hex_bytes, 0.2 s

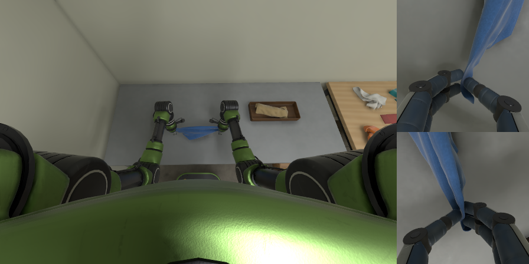R 147 890 374, 0 98 22, 19 -22 96, 0, tips 0 -10 145, 12 6 147, -12 7 147. L -161 890 371, -1 97 23, 27 22 -94, 0, tips 0 10 146, 12 -8 147, -12 -8 147. Base. Head 0 69. Camera 1802, 0 93 36, 100 0 0

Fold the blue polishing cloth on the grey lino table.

8078127D87DA808800FFF8008008008008008008008008008077EE7D682680C800FF8800800800800800800800800800800800800800800
